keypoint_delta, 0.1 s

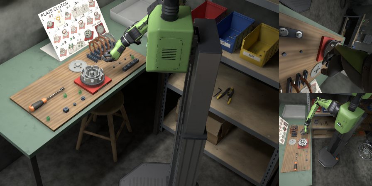R -141 1354 1728, -77 50 40, -22 37 -90, 13, tips 15 33 124, 24 61 126, 6 61 125, -10 41 66. Base. Camera 2317, 3 69 73, 100 -4 0

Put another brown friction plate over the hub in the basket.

R490489523510518497504511487t500500500i500500500m500500500r500500500 B500500500
